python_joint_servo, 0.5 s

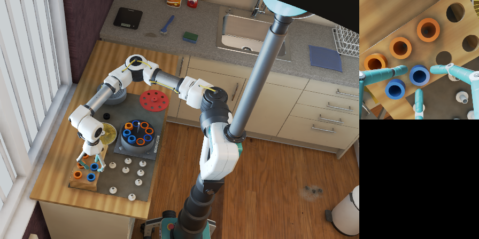R joints 87 36 -98 90 -92 80 37, 527 -97 93, 0 0 -100, -95 -31 0, 47, tips 0 -30 200, 26 15 199, -25 15 199. Torso joints 480. Base. Camera 388 828 1610, -14 -62 -77, -99 5 14
arm.servo_j([1.525, 0.620, -1.717, 1.575, -1.612, 1.399, 0.647])
arm.gripper.move(0.047)
arm.move_thumb(0.000, -0.030, 0.200)
arm.move_index(0.026, 0.015, 0.199)
arm.move_middle(-0.025, 0.015, 0.199)
torso.move(0.480)
base.move(0.000, 0.000, 0.000)

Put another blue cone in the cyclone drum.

arm.servo_j([1.517, 0.619, -1.721, 1.573, -1.620, 1.389, 0.648])
arm.gripper.move(0.039)
arm.move_thumb(0.000, -0.025, 0.200)
arm.move_index(0.022, 0.013, 0.199)
arm.move_middle(-0.021, 0.013, 0.199)
